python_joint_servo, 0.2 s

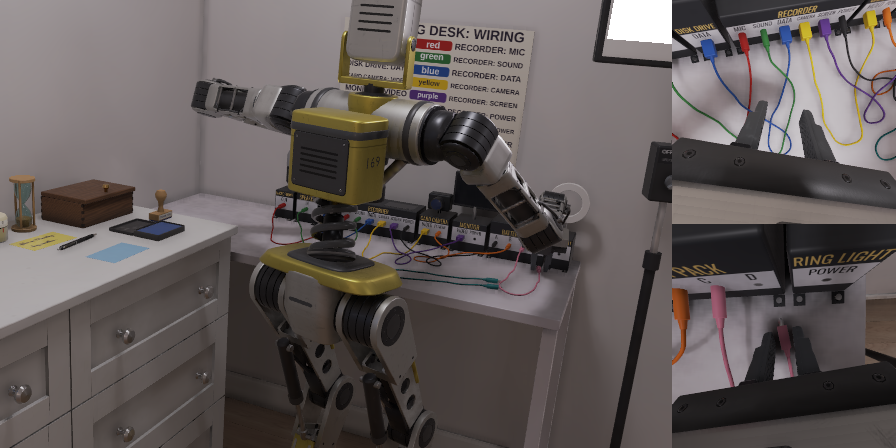R joints 44 18 -35 60 39 -68 -7, 619 -186 758, 38 18 -91, 42 -91 0, 22. L joints 58 89 -76 132 59 -56 42, 383 320 883, 46 -8 -89, -17 -98 0, 40. Torso joints 390. Base. Camera -1226 -873 1346, 77 58 -26, 61 -79 8
right.servo_j([0.776, 0.318, -0.617, 1.047, 0.682, -1.182, -0.117])
right.gripper.move(0.022)
left.servo_j([1.012, 1.548, -1.319, 2.302, 1.031, -0.969, 0.734])
left.gripper.move(0.040)
torso.move(0.390)
base.move(0.000, 0.000, 0.000)

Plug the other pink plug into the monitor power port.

right.servo_j([0.775, 0.315, -0.617, 1.039, 0.680, -1.175, -0.120])
